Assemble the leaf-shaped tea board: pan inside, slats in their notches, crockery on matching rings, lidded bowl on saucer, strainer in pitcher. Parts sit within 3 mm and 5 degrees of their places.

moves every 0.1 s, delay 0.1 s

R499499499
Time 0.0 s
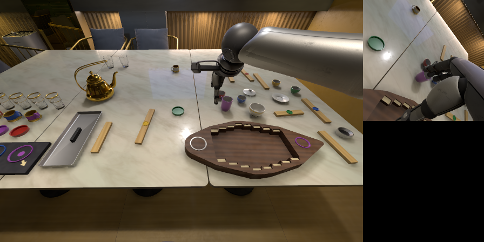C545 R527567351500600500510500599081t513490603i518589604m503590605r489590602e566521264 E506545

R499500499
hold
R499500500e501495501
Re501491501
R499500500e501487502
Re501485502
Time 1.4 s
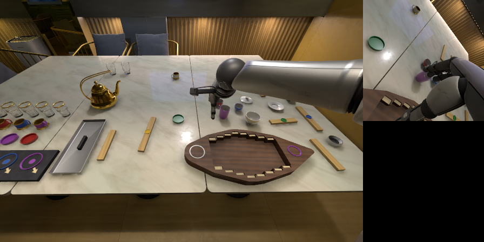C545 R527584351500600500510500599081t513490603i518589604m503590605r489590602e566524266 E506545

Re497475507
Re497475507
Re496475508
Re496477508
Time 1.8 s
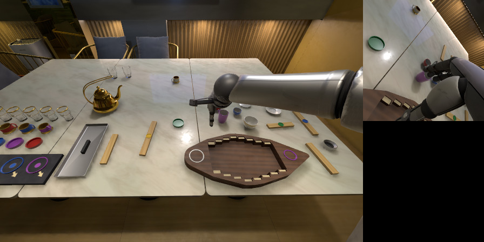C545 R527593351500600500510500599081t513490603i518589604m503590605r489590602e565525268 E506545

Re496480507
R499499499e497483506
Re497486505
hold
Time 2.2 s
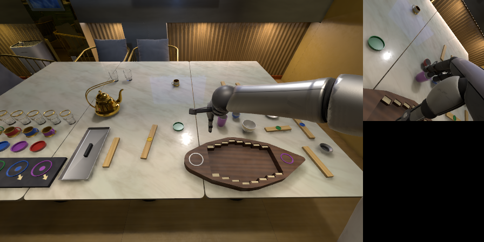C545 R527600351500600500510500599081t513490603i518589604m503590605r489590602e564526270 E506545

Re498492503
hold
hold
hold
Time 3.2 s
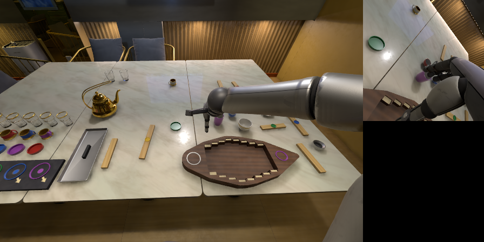C546 R521603352500600500505500600081t513490603i518589604m503590605r489590602e561525275 E503546

E432534
hold
hold
hold
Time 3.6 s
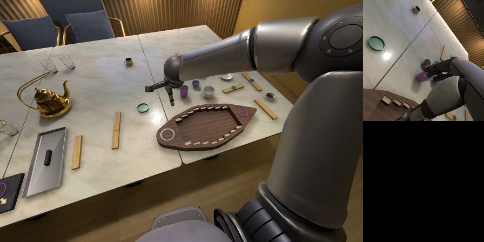C554 R485600355500600500477500597081t513490603i518589604m503590605r489590602e546523293 E486554

hold
hold
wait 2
R501503500500497500500
R503509501500493500500
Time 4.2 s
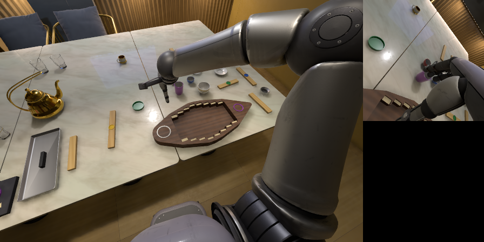C555 R482600355500600500474500597081t513490603i518589604m503590605r489590602e544522294 E485555

R508518503500486500500
R512527505500479500500
R515537507500471500500
R518545508500466500500
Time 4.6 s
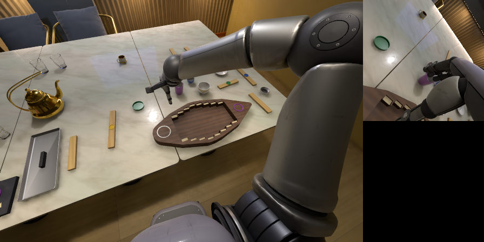C555 R484604356500600500462500593081t513490603i518589604m503590605r489590602e548525297 E485555

R520549509500463500500
R521550509501462500500
R521550509501462500500
R521548509501463500500
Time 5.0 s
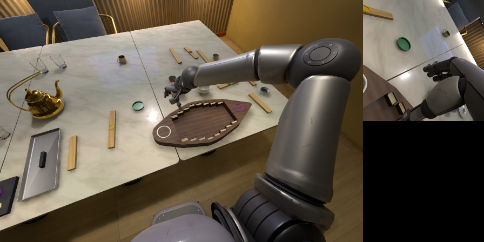C555 R489619359500600499430501572081t513490603i518589604m503590605r489590602e559540304 E485555

R519540508501469500500
R515531506501475501500
R510521504501482501500
R506514502501488500500
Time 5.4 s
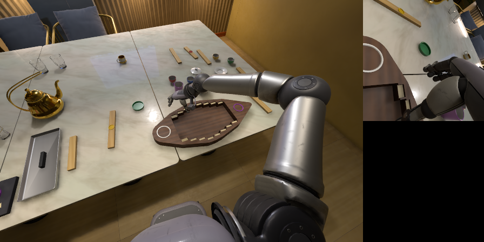C555 R495633361500600499410501543081t513490603i518589604m503590605r489590602e567560307 E485555

R503507500501493500500
R501503499
hold
hold
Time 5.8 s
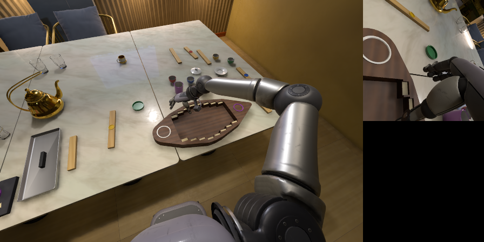C555 R497637362500600500406500533081t513490603i518589604m503590605r489590602e568565308 E485555

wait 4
R499498499
hold
hold
hold
R499499499
B502504506
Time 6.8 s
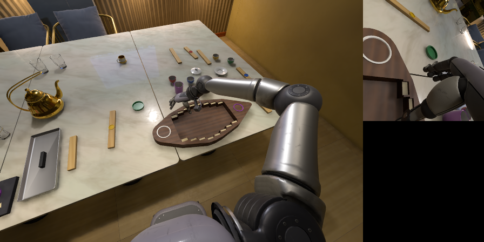C555 R497636362500600500406500533081t513490603i518589604m503590605r489590602e568565308 E485555

B505511517
B508518529
B511526540
B513533550
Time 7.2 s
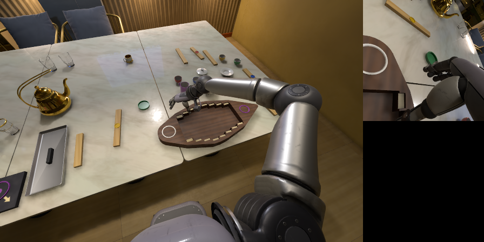C555 R496636362500600500406500533081t513490603i518589604m503590605r489590602e567565308 E485555

B515538559
B516542567
B517546572
B518549575
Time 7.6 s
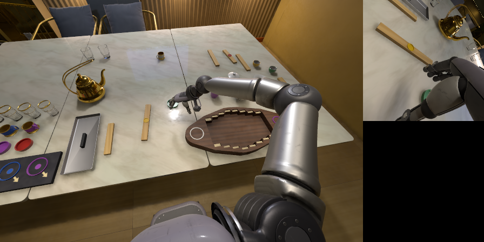C555 R497636362500600500406500533081t513490603i518589604m503590605r489590602e567565308 E485555

B519550577
R499499498 B519549577
B518548575
B517545571
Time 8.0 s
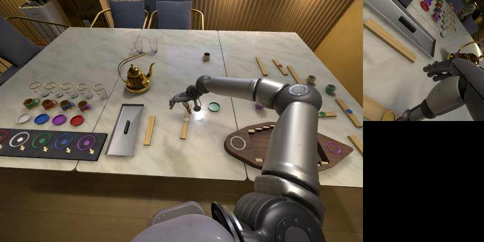C555 R497637362500600500406500533081t513490603i518589604m503590605r489590602e568565307 E485555

B516542565
B514537557
B512531548
B510523538
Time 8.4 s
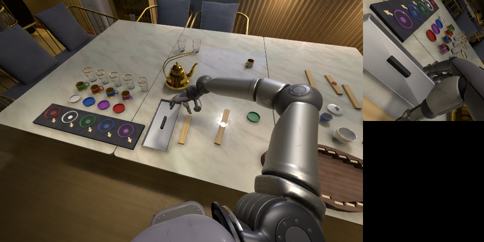C555 R497637362500600500406500533081t513490603i518589604m503590605r489590602e569565307 E485555

B508516527
B504509515
hold
hold
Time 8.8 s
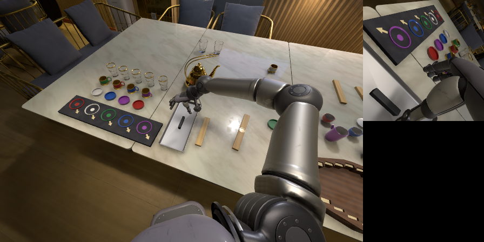C555 R498637362500600500406500533081t513490603i518589604m503590605r489590602e569565307 E485555

hold
hold
hold
hold
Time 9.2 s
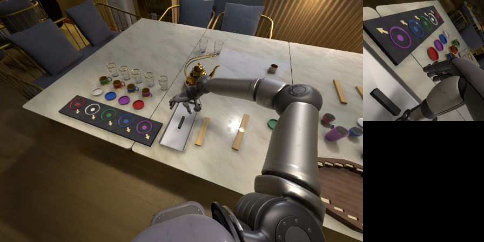C555 R497636362500600500406500533081t513490603i518589604m503590605r489590602e568565308 E485555

hold
hold
hold
Rr500495501
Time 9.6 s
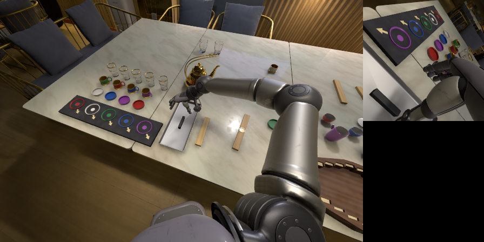C555 R497636362500600500406500533081t513490603i518589604m503590605r489590602e568565308 E485555

Ri501500500m501500500r500472498
Ri502500500m502500500r501448478
Rr502452460
Rr501472457
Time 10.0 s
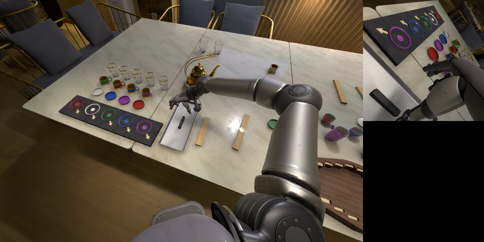C555 R497636362500600500406500533081t513490603i519589604m505590605r491550593e568565308 E485555

Rr500492475
Rr501498491
Rr501500495
R500504499t500507501i500490501m500492500
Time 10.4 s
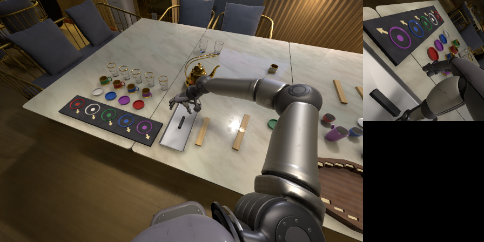C555 R497636362500600500406500533081t513489603i520589604m505590605r491533559e568565308 E485555

R501515500t500512501i500485501m500488500
R502529500t500512501m500488500r500500499
R503544501t500512500i500489500m500488500
R503549501t500512500i500488500m500488500
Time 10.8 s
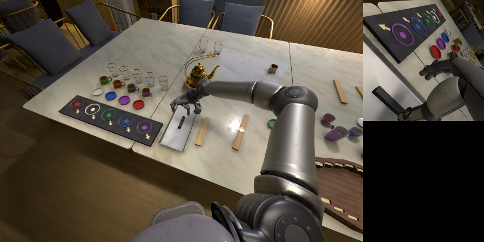C555 R498642362500600500406500533063t513501605i520575605m505578605r492534555e567567308 E485555

R502545500t500513500i500488500m500488500
R501534499t500512500i500494500m500488500
R500520499t500504500i500495500m500495500
Rt500503500m500495500
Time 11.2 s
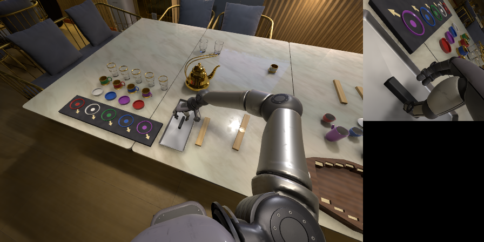C555 R498656362500600500406500533036t513515605i520563605m505564605r492534555e565575310 E485555

Rt500499500i500499500m500499500
R499500499500501500500t500507499i500497499m500495499
Rt500502500i500499500m500499500
Rt500506499i500496499m500497499
